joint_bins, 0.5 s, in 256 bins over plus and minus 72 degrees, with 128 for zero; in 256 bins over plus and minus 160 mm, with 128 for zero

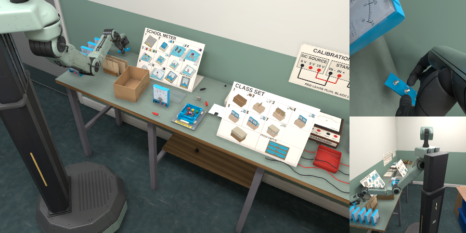R joints -64 38 60 -8 -50 -18, 454 697 848, 39 6 -92, 20 97 15, 11, tips 23 34 129, 24 75 131, 8 53 77, -13 51 69. Torso joints 614. Base. Camera 282 -1187 1947, 21 70 -68, 96 -26 2

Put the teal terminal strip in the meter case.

130 102 172 118 139 131 0 128 128 128 128 127 128 128 128 128 128 128 127 128 128 128 128
